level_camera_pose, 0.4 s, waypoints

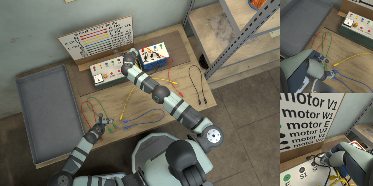R -81 1284 562, -41 90 17, 63 14 76, 0, tips 13 34 105, 14 43 105, 5 38 53, -8 36 47. L -178 1258 150, 67 65 35, 73 -65 -20, 18, tips 12 -18 104, 13 -61 105, 6 -36 62, -8 -34 55. Base. Camera 2268, 0 97 24, 100 0 0
R480821391459590517563514576000t500500500i500500500m500500500r500500500 L456814287567565535573435480018t500500500i500500500m500500500r500500500 B500500500

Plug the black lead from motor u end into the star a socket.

R480819391460590516563514577000t502516494i503485493r500499501
